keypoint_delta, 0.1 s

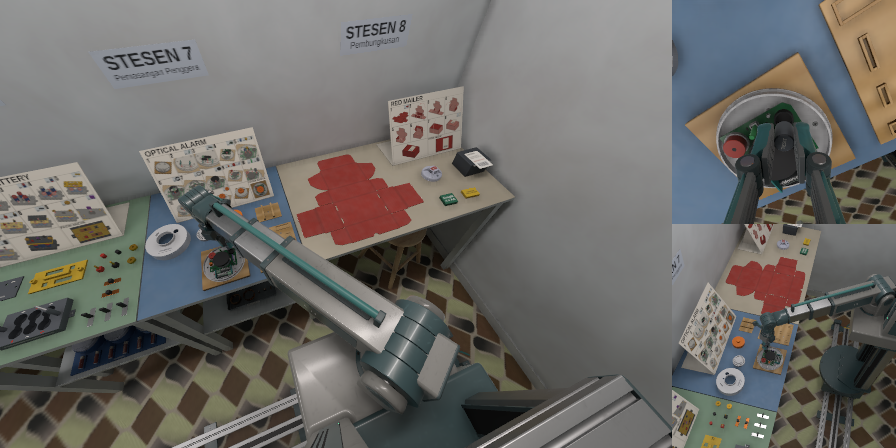R -397 748 460, 0 100 0, 99 0 -15, 16. Base. Camera 830, 0 81 59, 100 0 0

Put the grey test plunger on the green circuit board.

R499513499508500497492500499 B500500500
